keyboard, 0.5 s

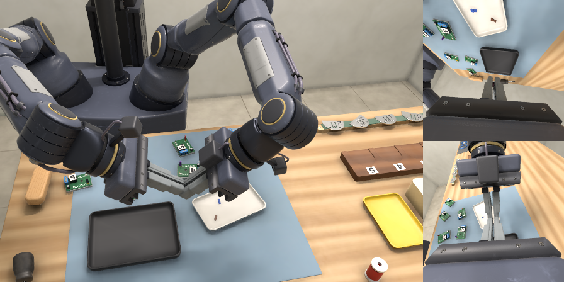R -45 495 436, 77 62 14, 9 11 -99, 3. L -25 509 439, -68 73 3, 8 11 -99, 4. Camera 636, 2 67 75, 100 -4 0

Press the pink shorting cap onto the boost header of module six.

R> x3 L> w1 z15
